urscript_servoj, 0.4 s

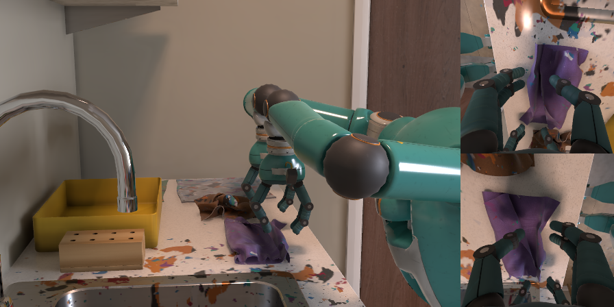R joints 118 54 -66 113 105 -97 -93, 416 -63 62, -1 0 -100, -100 -1 1, 39, tips 0 -29 145, 12 28 147, -12 28 147. L joints 115 57 -62 115 -76 99 86, 419 88 61, 0 0 -100, 100 0 0, 39, tips 0 29 146, 12 -28 147, -12 -28 147. Torso joints 392. Base. Camera 637 1159 412, -11 -98 -18, -99 11 -1
servoj([2.0611, 0.9434, -1.1479, 1.9791, 1.8366, -1.6929, -1.6233]) # right
rq_move(175) # right
set_thumb([0.000, -0.029, 0.145]) # right
set_index([0.012, 0.028, 0.147]) # right
set_middle([-0.012, 0.028, 0.147]) # right
servoj([1.9988, 0.9997, -1.0851, 2.0140, -1.3236, 1.7347, 1.4995]) # left
rq_move(175) # left
set_thumb([0.000, 0.029, 0.146]) # left
set_index([0.012, -0.028, 0.147]) # left
set_middle([-0.012, -0.028, 0.147]) # left
set_torso([0.392])
set_base([0.000, 0.000, 0.0000])

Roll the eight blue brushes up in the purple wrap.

servoj([2.0649, 0.9264, -1.1483, 1.9445, 1.8485, -1.7047, -1.6384]) # right
rq_move(174) # right
set_thumb([0.000, -0.030, 0.146]) # right
set_index([0.012, 0.027, 0.147]) # right
set_middle([-0.012, 0.027, 0.147]) # right
servoj([2.0018, 0.9999, -1.0830, 2.0099, -1.3207, 1.7382, 1.4969]) # left
rq_move(176) # left
set_thumb([0.000, 0.028, 0.146]) # left
set_index([0.012, -0.027, 0.147]) # left
set_middle([-0.012, -0.027, 0.147]) # left
